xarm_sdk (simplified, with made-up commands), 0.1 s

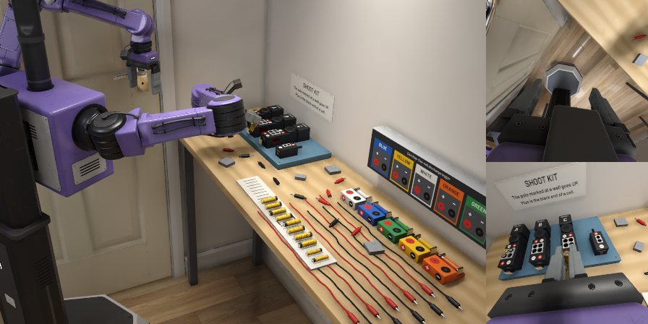R 627 -302 132, 76 -43 -49, -49 -87 0, 13. L 440 19 227, 0 1 -100, 0 -100 -1, 94. Base. Camera -684 -1182 823, 72 51 -48, 58 -81 1
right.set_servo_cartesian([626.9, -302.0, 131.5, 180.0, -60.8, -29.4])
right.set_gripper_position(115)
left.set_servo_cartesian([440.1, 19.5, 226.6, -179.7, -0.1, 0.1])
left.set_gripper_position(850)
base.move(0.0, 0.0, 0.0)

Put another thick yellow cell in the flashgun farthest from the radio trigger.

right.set_servo_cartesian([694.8, -240.2, 133.8, 180.5, -68.7, -29.4])
right.set_gripper_position(0)
left.set_servo_cartesian([440.2, 19.7, 226.5, -179.8, 0.0, 0.1])
